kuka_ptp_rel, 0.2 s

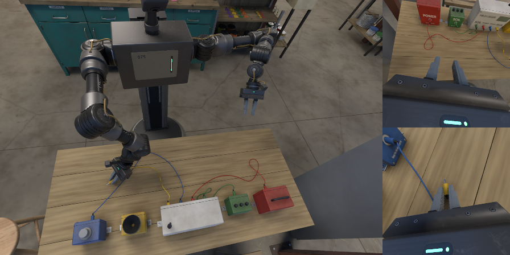R joints 95 3 -145 97 -74 -16 71, 536 -296 20, 28 -59 -75, -90 -43 0, 12. L joints 83 99 -66 144 -61 -10 -59, 409 434 270, 68 -18 -71, -25 -97 0, 31. Torso joints 732. Camera 872 -90 1020, -48 23 -85, 25 96 12

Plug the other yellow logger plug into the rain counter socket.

R: PTP_REL {A1 2.63, A2 0.03, A3 0.59, A4 3.99, A5 0.04, A6 -2.10, A7 -1.89}
R: GRIP(0.0)
